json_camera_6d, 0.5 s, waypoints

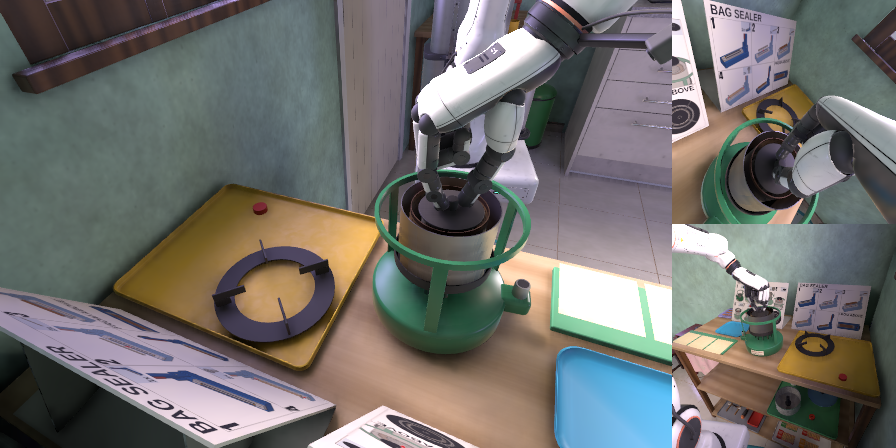R 152 -36 488, 8 77 64, -99 1 10, 2, tips 17 49 176, 23 81 178, 10 64 89, -15 61 79, -31 59 72. Base. Camera 527, -6 -76 -65
{"arm": {"position": [0.152, -0.036, 0.488], "rotation": [-0.068, 0.640, -0.765, -0.995, 0.014, 0.100], "gripper": 0.002, "thumb": [0.017, 0.049, 0.176], "index": [0.023, 0.081, 0.178], "middle": [0.010, 0.064, 0.089], "ring": [-0.015, 0.061, 0.079], "little": [-0.031, 0.059, 0.072]}, "base": [0.000, 0.000, 0.000]}

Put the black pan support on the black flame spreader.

{"arm": {"position": [0.112, -0.078, 0.470], "rotation": [0.185, 0.614, -0.767, -0.981, 0.155, -0.113], "gripper": 0.014, "thumb": [0.020, 0.039, 0.176], "index": [0.022, 0.093, 0.178], "middle": [0.010, 0.062, 0.096], "ring": [-0.015, 0.059, 0.085], "little": [-0.031, 0.057, 0.077]}, "base": [0.000, 0.000, 0.000]}
